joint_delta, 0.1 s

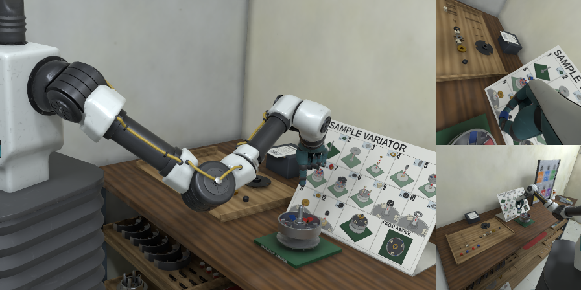R joints 32 43 86 57 -84 -23, 536 -450 161, 0 0 -100, 92 39 0, 3, tips 15 34 124, 16 58 126, 6 45 63, -10 43 56, -22 42 51. Torso joints 398. Base. Camera -841 -1129 761, 78 54 -32, 58 -81 4

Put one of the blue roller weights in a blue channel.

R501499500498499500497t501512496i502489496m500500501r500500500l500500500 B500500456
